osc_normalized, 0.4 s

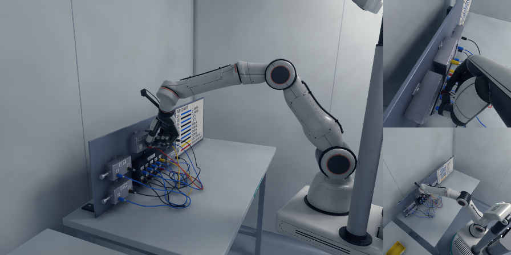R 754 245 1049, 30 40 -86, 29 -90 -32, 0, tips 25 51 155, 26 79 157, 9 62 97, -14 59 86, -30 57 78. Base. Camera -176 1068 1471, 62 -74 -26, -76 -64 1

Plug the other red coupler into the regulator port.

[-0.016, -0.002, 0.000, 0.000, 0.000, 0.000, 1.00, -0.004, -0.008, 0.001, 0.000, 0.000, 0.000, 0.001, -0.002, 0.023, 0.000, -0.003, 0.011, -0.003, 0.000, 0.010, 0.000, 0.000, 0.000]
